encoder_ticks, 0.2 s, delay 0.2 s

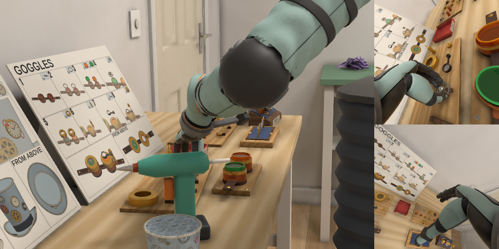R joints 123 43 -92 116 -124 89 -105, 405 2 406, 0 0 -100, 100 0 0, 81, tips 13 -10 103, 18 89 104, 3 90 105. L joints 21 51 -49 106 41 -54 50, 417 214 28, 1 0 -100, -92 39 -1, 19, tips 13 -24 104, 20 -55 105, 5 -55 105. Torso joints 363. Camera -214 1082 374, 57 -79 -22, -81 -58 -3
3447,2538,999,3370,632,3060,858,81,13,-10,103,18,89,104,3,90,105,2283,2634,1490,3252,2509,1431,2622,19,13,-24,104,20,-55,105,5,-55,105,363

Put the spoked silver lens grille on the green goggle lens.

3447,2538,999,3370,632,3060,858,81,13,-10,103,18,89,104,3,90,105,2283,2634,1490,3252,2509,1431,2622,9,13,-28,104,20,-50,105,5,-49,105,363
